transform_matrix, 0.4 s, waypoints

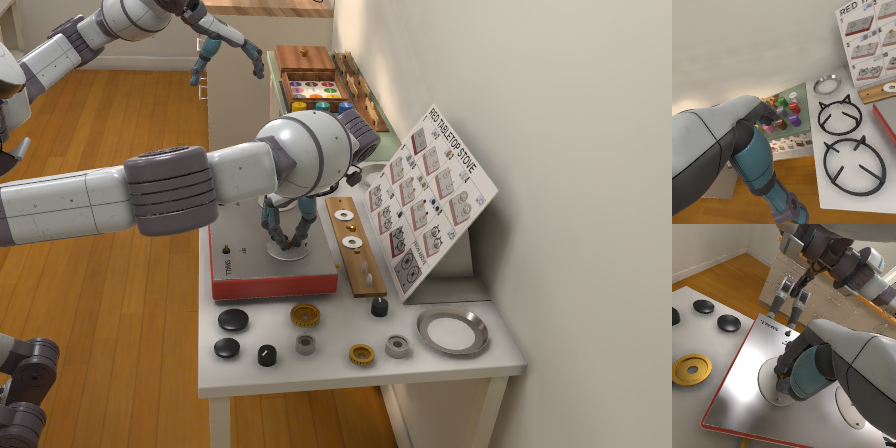R 743 -83 87, 1 -2 -100, -99 14 -1, 4, tips 19 44 153, 34 66 154, 9 70 154. L 643 416 243, 1 0 -100, -94 -34 -1, 119, tips 22 29 142, 30 -145 144, 6 -145 145. Base. Camera 576 -1195 843, 19 82 -53, 98 -18 8
right matrix: -0.140 -0.990 0.008 0.743 -0.990 0.140 -0.022 -0.083 0.021 -0.011 -1.000 0.087; gripper: 0.004; thumb: 0.019 0.044 0.153; index: 0.034 0.066 0.154; middle: 0.009 0.070 0.154
left matrix: 0.338 -0.941 0.008 0.643 -0.941 -0.338 0.002 0.416 0.001 -0.009 -1.000 0.243; gripper: 0.119; thumb: 0.022 0.029 0.142; index: 0.030 -0.145 0.144; middle: 0.006 -0.145 0.145
base: 0.000 0.000 0.000

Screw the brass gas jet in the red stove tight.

right matrix: -0.869 -0.494 -0.006 0.741 -0.494 0.869 -0.010 -0.085 0.010 -0.006 -1.000 0.087; gripper: 0.000; thumb: 0.025 0.062 0.148; index: 0.032 0.060 0.151; middle: 0.008 0.061 0.150
left matrix: 0.338 -0.941 0.008 0.643 -0.941 -0.338 0.003 0.415 0.000 -0.009 -1.000 0.244; thumb: 0.022 0.030 0.142; middle: 0.006 -0.146 0.145
